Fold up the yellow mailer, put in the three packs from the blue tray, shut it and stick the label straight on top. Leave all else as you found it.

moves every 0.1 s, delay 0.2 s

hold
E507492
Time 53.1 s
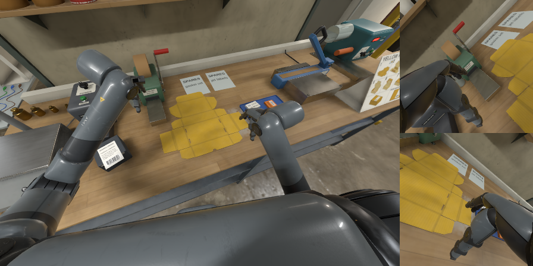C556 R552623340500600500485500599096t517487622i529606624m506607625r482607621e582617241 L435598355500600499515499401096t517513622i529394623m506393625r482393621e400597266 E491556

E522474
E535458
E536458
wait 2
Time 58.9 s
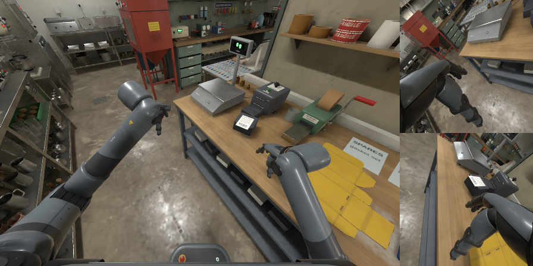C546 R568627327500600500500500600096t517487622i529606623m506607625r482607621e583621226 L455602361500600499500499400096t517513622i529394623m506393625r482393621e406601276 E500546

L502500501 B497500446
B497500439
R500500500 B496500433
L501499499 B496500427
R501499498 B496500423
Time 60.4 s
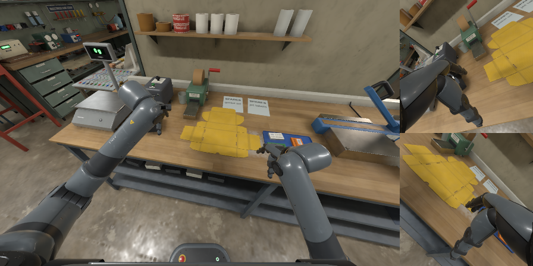C545 R569627328500600500500500600096t517487622i529606623m506607625r482607621e582621227 L455601361500600499500499400096t517513622i529394623m506393625r482393621e405601276 E500546

L499500500 B498500461
B498500471
L498500500 B499500480
B499500490
R498500501 L498500499
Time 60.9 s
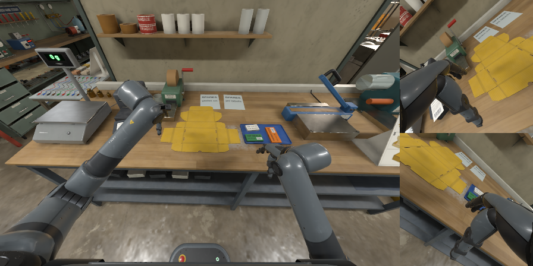C545 R568627328500600500500500600096t517487622i529606623m506607625r482607621e582621226 L455601361500600499500499400096t517513622i529394623m506393625r482393621e406601278 E500546

hold
hold
hold
hold
Lt501500500i500499500
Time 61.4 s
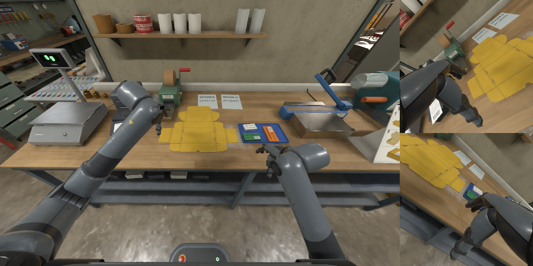C545 R568627328500600500500500600096t517487622i529606623m506607625r482607621e583621226 L455601361500600499500499400096t517513622i529394623m506393625r482393621e406601278 E500546

Lt520488503i501493497m500496500r500499500
Lt550459496i502480489m500486497r499492497
Lt560429478i503472482m500472491r498484493
Lt536411458i504467474m500463482r497471483
Lt499421455i503479481m500473484
Lt480450471m500486489
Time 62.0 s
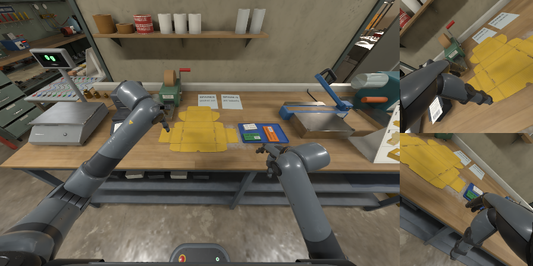C545 R568627328500600500500500600096t517487622i529606623m506607625r482607621e583621226 L455601361500600499500499400083t564479620i531379616m506379622r481385618e406601278 E500546

Lt482478488m500492492r499491491
Lt492493497i500497496r499493493
Rt501500500i500501500 Lt493496498
Rt520512503i501507497m500504500r500501500 L501500500
Rt550541496i502520489m500514497r499509497
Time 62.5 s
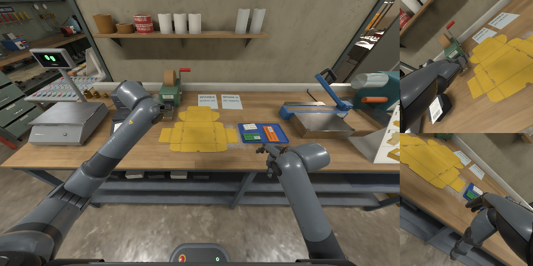C545 R568627328500600500500500600096t517487622i529606623m506607625r482607621e583621226 L455601361500600499500499400029t563400575i533360601m506348603r478358600e406601278 E500546

Rt560571478i503528482m500528491r498516493 Lt498499500
Rt536589458i504533474m500537482r497529483 Lt498499500i500498497
Rt499579455i503521481m500527484 Li500497496
Rt480550471m500513490 Lt501500500
Rt482522488m500508492r499509491 L499500500t500500501
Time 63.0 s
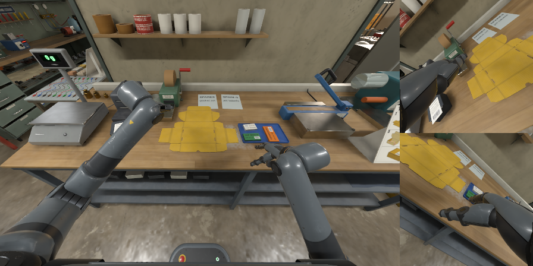C545 R568627328500600500500500600075t575536613i531626613m506628620r481619617e583621226 L455601361500600499500499400027t559397574i533360600m506347602r478356597e406601278 E500546

Rt492507497i500503496r499507492
R497501504t493504498 L498504501t499500500
R488504522498499500500 L494521509498502500500
R478506541496498500500 L490538517495503500500
R474508550495497500500 L488546522494503500500
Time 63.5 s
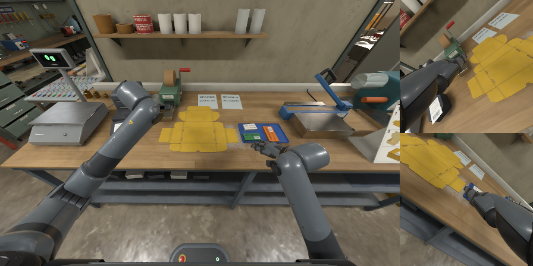C545 R568627329500600500500500600029t562601574i533640600m506653602r478643598e583621226 L454602362500600499500499400027t558397574i533360600m506347602r478356597e406601278 E500546

R473508550496497500500 L488547523495503500500
R474508548497497500500 L489545522496503500500
R474507547497497500500 L490542522496503500500
R475508547497497500500 L492539528497502500500
R477511549497498500500 L496537535499502500500
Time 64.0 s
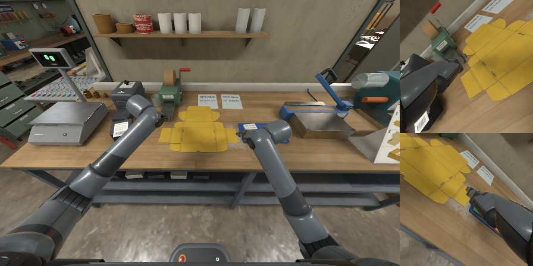C545 R555631353500600492495508600027t558603574i533640600m506653602r478644597e579620254 L449625371499599489494489401027t558397574i533360600m506347602r478356597e407603277 E500546

R482517550498498500500 L499533539500501500500
R488521549499499500500 L500527537
R494526547 L501514522
R498526540501500500500
R499516522 L499499500
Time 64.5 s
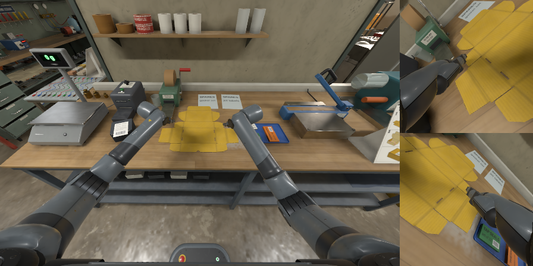C545 R544638379501599485492515599027t558603574i533640600m506653602r478644597e570611279 L446644389499599485491485402027t558397574i533360600m506347602r478356597e417599287 E500546

R499505507
hold
hold
hold
hold
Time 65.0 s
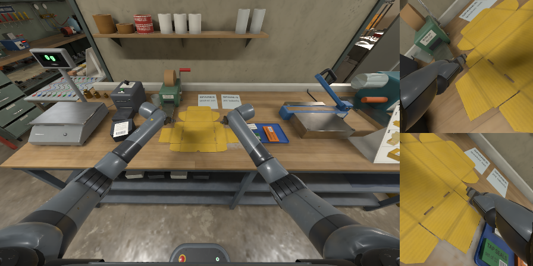C545 R543645391501599486492514599027t558603574i533640600m506653602r478644597e566605287 L446645391499599486492486401027t558397574i533360600m506347602r478356597e418599288 E500546

L501500500
R501500500
hold
hold
hold
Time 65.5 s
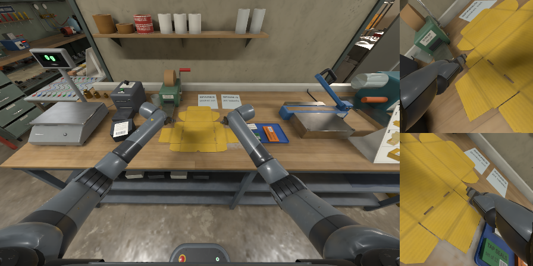C545 R543645390501599486492514599027t558603574i533640600m506653602r478644597e566605286 L447645391499599486492486401027t558397574i533360600m506347602r478356597e418599288 E500546

R500514500 L503512496
R500528500 L505523493
R500527499 L504522494
R499516499 L502513498
R499508499m500501499 L500510498
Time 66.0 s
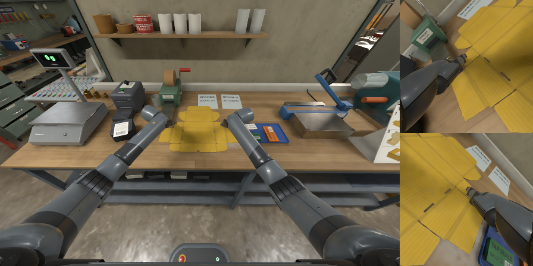C545 R543651391501599486492514599027t558603574i533640600m506653602r478644597e565606286 L448650390499599486492486401027t558397574i533360600m506347602r478356597e419601287 E500546

L500509499
Ri500502497m500500499
Ri500502497 L500503501
R500503500498499500500i500502496
Ri500502496m500498503 L500500500
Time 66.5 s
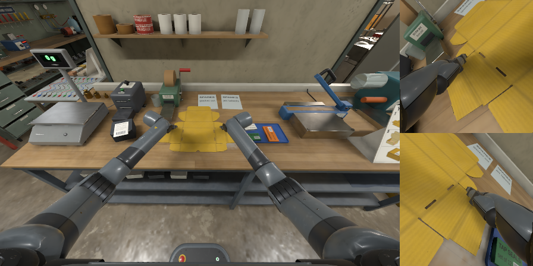C545 R543655391501599488492512599029t558603574i533641599m506655600r478644597e565607286 L448655389499599486491486401027t558397574i533360600m506347602r478356597e420602287 E500546

Ri500502496m500498502
R500503499i500502495m500498503
R500505499m500497503 L500503501
R500507499i500501496 L500505501
Ri500500499m500496505
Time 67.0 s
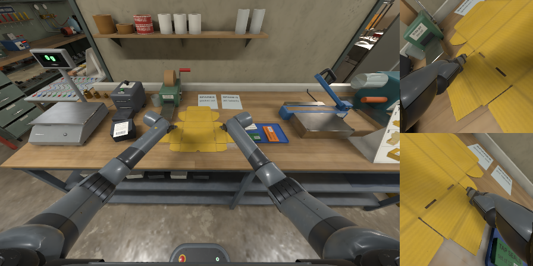C545 R543655391501599488491512599029t558603574i533643597m506655599r478644597e565607285 L448656389499599486492486401027t558397574i533360600m506347602r478356597e419602286 E500546

Ri500500501m500497504
hold
Ri500499502m500495506 Li500497496m500501501
Ri500499502m500494507 L500502500
R497503496 L503501496i500497495
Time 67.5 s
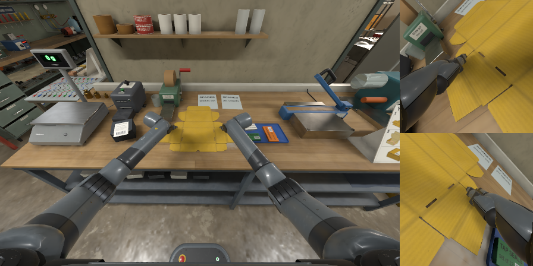C545 R543656391501599489491511599030t558603574i533644594m506656598r478644597e565607285 L448656390499599487492487401028t558397574i533359599m506346601r478356597e420602286 E500546

R494501491497500500500m500493508 L507501493
R492499488i500499502 L509500491i500497495m500502502
R492499487i500500501m500493508 L509499488i500497495
R497500483m500493507 L509500484i500498496
R504501478 L508501479i500498498m500502502
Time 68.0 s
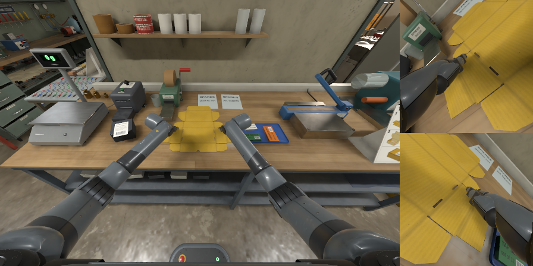C545 R541655388501599488492512599029t558603574i533643596m506654600r478644597e565609282 L451656386499599487492487401028t558397574i533358598m506346600r478356597e419604284 E500546

R509502472i500501498m500495505 L509500472e488509482
R510502466m500495505 L510500466
R507502464m500497504 L507501464i500499498m500502503
R502502464i500501498m500496505 L503501464m500503503
R500502464i500501498m500497504 L500501465i500500499m500502503
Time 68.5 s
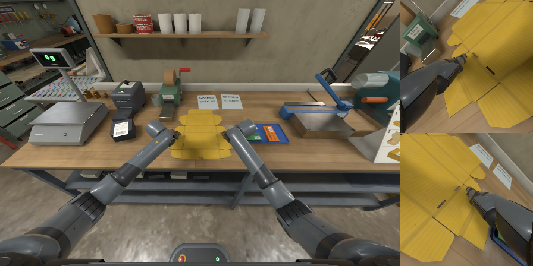C545 R543654374501599488492512599027t558603574i533642598m506651603r478644597e569616272 L456656371499599487492487401029t558397574i533356596m506347601r478356597e414609274 E500546

R499502464i500501498m500497504 L499501466i500501501
R500502464i500502497 L500501465
R499502464m500495505 L500501465m500502502
R499502463m500496503 L500501465m500501501
R499502464m500493507 L500502466m500501501
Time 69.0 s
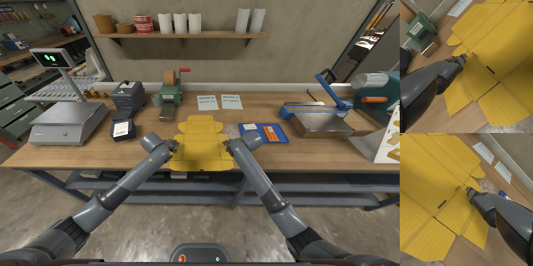C545 R543655357501599488492512599027t558603574i533640600m506653602r478644597e573622255 L456656354499599487492487401029t558397574i533357596m506347602r478356597e408614259 E500546

R500502469m500497502 L500502471m500502502
R500502474m500498502 L500501476m500502502
R500502480m500499501 L500501482
R500501486m500498502 L501501487
R500501492m500498502 L501501493
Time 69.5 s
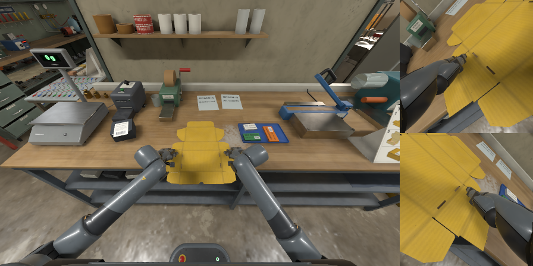C545 R543655339501599488492512599027t558603574i533640600m506652602r478644597e575624240 L456656337499599487492487401028t558397574i533357596m506347601r478356597e404615246 E500546

Ri500501498m500498502
Ri500500499m500498502
Ri500503497 Lm500502503
Ri500503495
R500497499m500498503e503493502 L500496500e497492503
R500488500i500501498e503485502 L500488500e497484503
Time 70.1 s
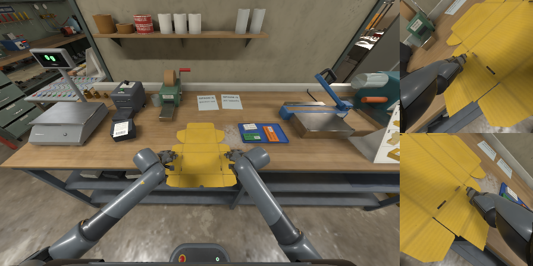C545 R543655337501599487492513599027t558603574i533641600m506652602r478644597e575624237 L456656334499599487492487401029t558397574i533357596m506347601r478356597e403615243 E500546

R500479500i500500499e501480502 L500479501m500503503e499479503
R500475500i500500499m500501498e500479502 L499475500m500499499e500479502
R500476500i500500499m500502497e500479502 L499476500m500498498e500479502
R500481500i500504495e500479500 L500481500m500498497e501480501
R500488500m500502498e500483499 L500489500e501484500
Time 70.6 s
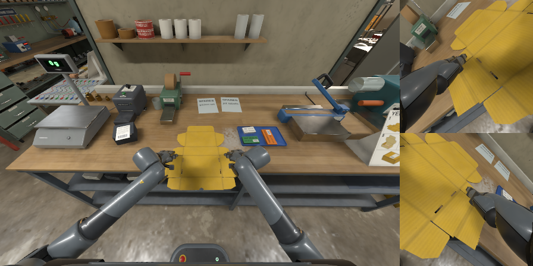C545 R543654336501599486491514599025t558603574i533639601m506650605r478644597e576624237 L456655334499599486492486401027t558397574i533357596m506349604r478356597e402614243 E500546

hold
L500500500m500501500
Lm500501500
Lm500497496
R500500500 Lm500495494
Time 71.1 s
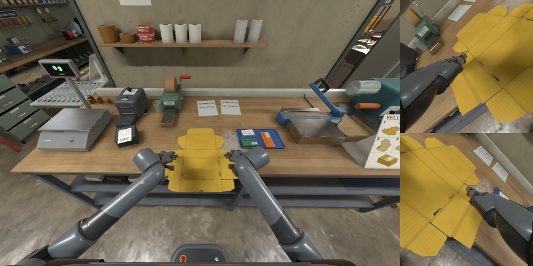C545 R543655336501599486491514599027t558603574i533640600m506653601r478644597e576624237 L456656334499599486492486401026t558397574i533357596m506351607r478356597e402614243 E500546

B496500499
B484500500
B471500500
Lm500501500 B466500500
Lm500497496 B473500499
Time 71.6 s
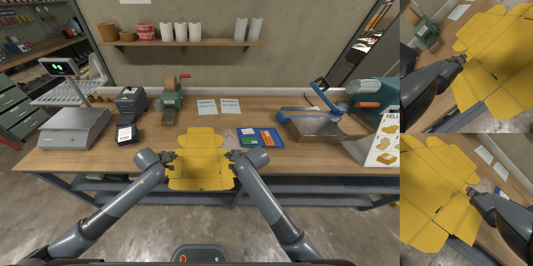C546 R543656335501599486491514599027t558603574i533640600m506653601r478644597e576623235 L456657333499599486492486401027t558397574i533357596m506350605r478356597e402614241 E500546

B487500499
hold
hold
hold
hold
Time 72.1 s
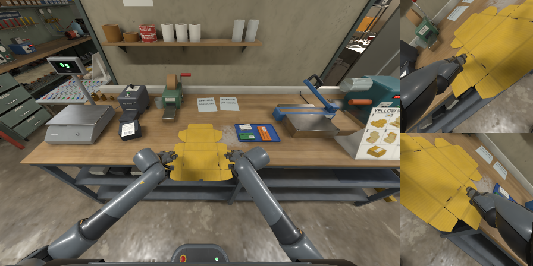C545 R543655336501599486491514599027t558603574i533640600m506653601r478644597e576624237 L456656334499599486492486401027t558397574i533357596m506350606r478356597e402614243 E500546

Lm500501500
Lm500497496
hold
hold
hold
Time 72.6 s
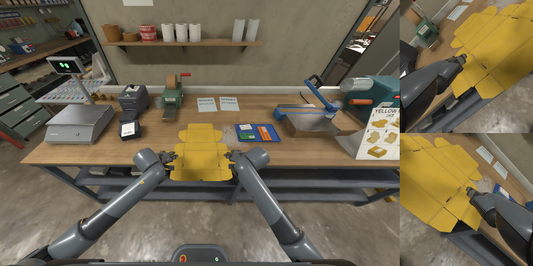C545 R543655337501599486491514599027t558603574i533640600m506653601r478644597e576624238 L456656334499599487492487401026t558397574i533357596m506352607r478356597e402615244 E500546

R485506499506495502500 L501489511499495495500
R470513499511490504500 L502480524497491490500
R464517500513489504500 L503477530496489488500
R463517502514489504500 L502477530496489488500
R464518502514489505500 L502477530497489488500m500501500
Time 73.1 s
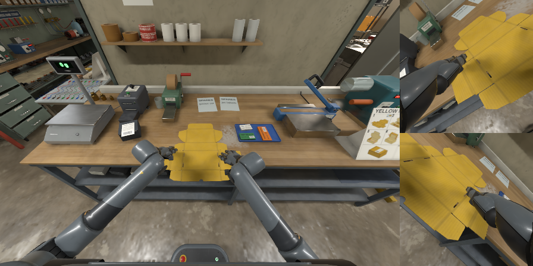C545 R535659337499600496482503598027t558603574i533640600m506653601r478644597e575624235 L457651341510598484499484401027t558397574i533357596m506350606r478356597e404615248 E500546

R464517500514488505500 L503477529497489488500m500497496
R465517500514488505500 L503476528497489489500m500496495
R465517501514489505500 L502477529497489489500
R464518501513489505500 L502478530497489488500
R466517501512489504500 L502478529497489488500
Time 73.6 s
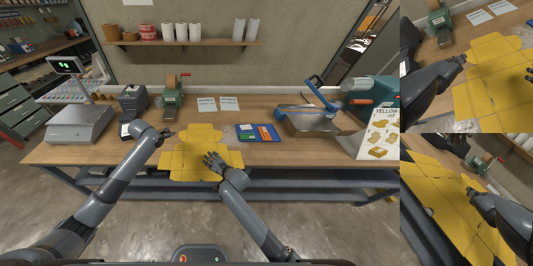C545 R515668338489597520462477590027t558603574i533640600m506653601r478644597e572625229 L459638357535592482515475404027t558397574i533357596m506351606r478356597e411615261 E500546

R479510500508493503500 L502477528497489489500
L502479526497489490500m500501500
L502487516499493493500m500497496
hold
R500500500 L500499500
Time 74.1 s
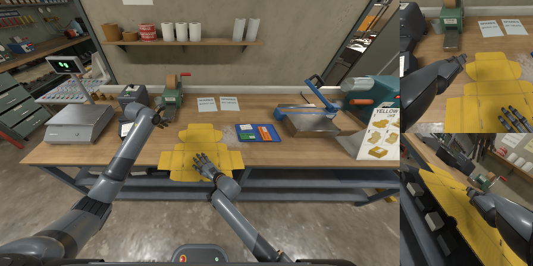C545 R503673339481593532453463580027t558603574i533640600m506653601r478644597e568626228 L461627372556581485527465410026t558397574i533357596m506352607r478356597e419612273 E500546

hold
hold
hold
Ri500500499 Lm500501500
L499500499m500497496
